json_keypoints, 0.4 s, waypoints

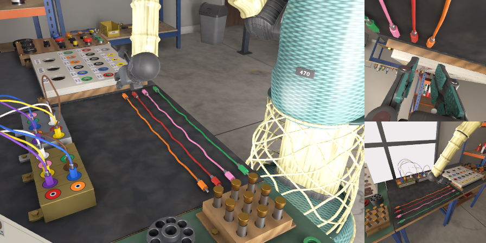R 520 -504 81, -31 -80 -52, 93 -37 1, 35. Base. Camera 1183 324 531, -66 -56 -51, -65 76 0
{"arm": {"points": [557.2, -408.0, 142.9, 494.2, -493.6, 80.7, 545.5, -513.9, 81.2]}, "base": [0.0, 0.0, 0.000]}

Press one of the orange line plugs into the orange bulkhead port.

{"arm": {"points": [558.1, -396.6, 97.8, 493.0, -490.1, 51.0, 544.5, -509.8, 51.2]}}
